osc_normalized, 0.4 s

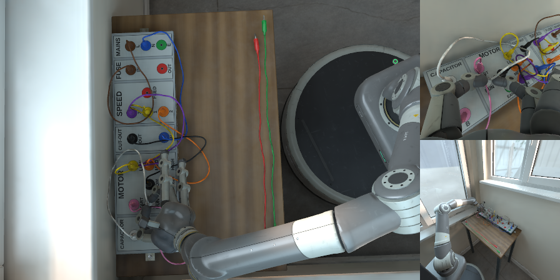R 765 -60 76, 31 -63 -71, -80 -58 16, 7, tips 0 -17 158, 30 125 157, 0 14 160, -30 122 160. Base. Camera 614 12 1373, -4 -11 -99, -90 43 -1

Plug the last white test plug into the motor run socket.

[0.000, -0.004, -0.034, 0.000, 0.000, 0.000, 1.00, 0.000, 0.066, -0.040, 0.000, -0.027, 0.021, 0.000, -0.116, -0.065, 0.000, -0.020, 0.013, 0.000, 0.000, 0.000]
